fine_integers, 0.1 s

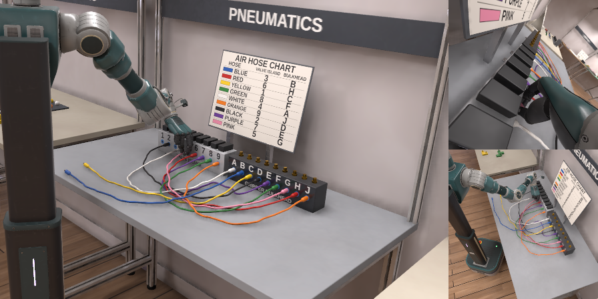R 418 -512 52, -7 -5 -100, -84 -54 9, 6, tips 15 37 124, 21 59 126, 7 57 126, -10 42 56, -22 42 51. Base. Camera -1431 -167 714, 91 -25 -32, -24 -97 6
41815,-51156,5200,26875,-14706,-555,564,1515,3743,12400,2052,5936,12568,703,5678,12596,-1041,4239,5600,-2210,4206,5052,0,0,0

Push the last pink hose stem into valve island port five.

41593,-50844,5076,26833,-14740,-678,0,2044,7527,10311,2009,3844,11636,429,3573,11377,-1061,4255,5589,-2142,4124,5088,1,-3,2
